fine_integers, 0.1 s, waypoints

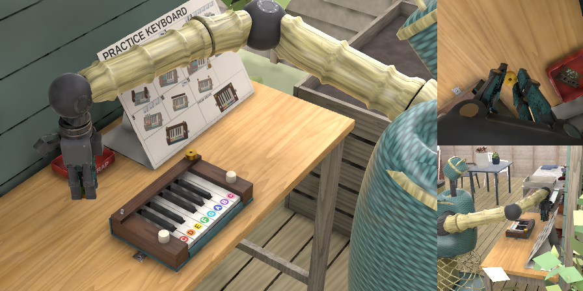R 708 283 78, 0 0 -100, 64 -77 0, 23. Camera -189 1018 1049, 47 -64 -61, -80 -60 0
70821,28332,7795,-29501,-10707,-85,2297

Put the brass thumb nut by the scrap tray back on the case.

65718,28240,10161,-28402,-13362,-18,0
